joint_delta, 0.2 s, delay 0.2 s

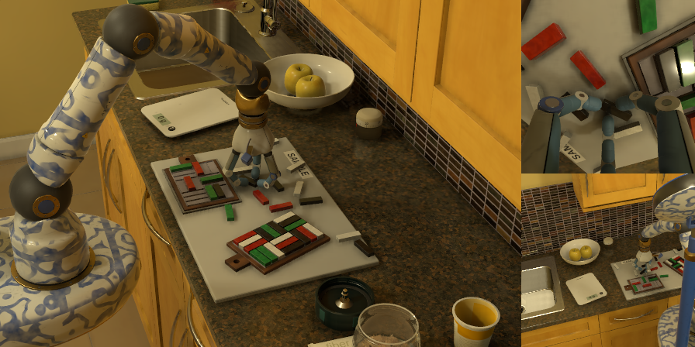R joints -3 29 16 102 -10 51 -100, 507 115 17, 0 -1 -100, -54 84 -1, 24, tips 0 -19 133, 18 10 132, -18 10 132. Torso joints 525. Base. Camera 12 -1372 1056, 27 79 -54, 94 -33 -1

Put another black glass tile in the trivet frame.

R500500500500500500500487t500507500i494497500m506496500 B500500500
